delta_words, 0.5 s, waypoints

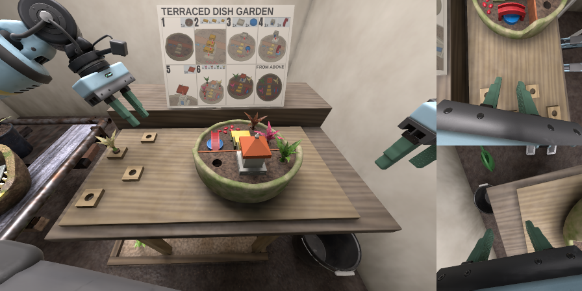R 367 231 178, 2 100 0, -100 2 -3, 62. L -212 228 323, 44 89 -12, -25 -1 -97, 30. Base. Head 9 46. Camera 378, 0 72 69, 100 0 0

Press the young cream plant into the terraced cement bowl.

R right 0 L left 153 down 35 near 1 cw 4 B500500500
